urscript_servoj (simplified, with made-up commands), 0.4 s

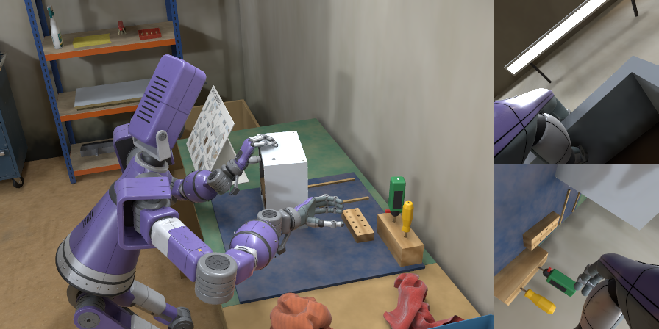R joints 111 71 -93 127 -7 -38 4, 599 -220 1051, 94 -32 -9, 32 95 -6, 64, tips 15 7 125, 21 86 125, 4 86 125, -12 87 121. L joints 36 34 -29 137 -77 -45 84, 503 154 1107, 100 4 0, 0 1 -100, 9, tips 15 -32 124, 21 -56 125, 3 -56 125, -12 -56 122. Torso joints 388. Base. Camera 119 -1497 1999, 15 86 -49, 98 -21 -6
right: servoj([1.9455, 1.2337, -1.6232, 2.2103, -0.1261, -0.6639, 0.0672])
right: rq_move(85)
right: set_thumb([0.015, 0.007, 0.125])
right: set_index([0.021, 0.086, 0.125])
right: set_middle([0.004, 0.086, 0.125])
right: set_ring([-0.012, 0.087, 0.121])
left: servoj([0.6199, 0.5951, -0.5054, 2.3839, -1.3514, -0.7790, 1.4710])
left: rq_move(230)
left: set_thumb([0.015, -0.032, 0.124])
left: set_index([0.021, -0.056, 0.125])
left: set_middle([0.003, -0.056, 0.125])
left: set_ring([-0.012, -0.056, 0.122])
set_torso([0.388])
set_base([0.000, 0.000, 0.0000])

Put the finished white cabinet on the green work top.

right: servoj([1.9315, 1.2273, -1.6434, 2.1983, -0.1694, -0.6617, 0.1005])
right: set_thumb([0.015, 0.008, 0.125])
left: servoj([0.6010, 0.5947, -0.5145, 2.3631, -1.3956, -0.7853, 1.5167])
left: rq_move(255)
left: set_thumb([0.021, -0.081, 0.094])
left: set_index([0.019, -0.029, 0.111])
left: set_middle([0.005, -0.042, 0.117])
left: set_ring([-0.011, -0.044, 0.116])
set_torso([0.394])
set_base([0.000, 0.000, -0.0001])
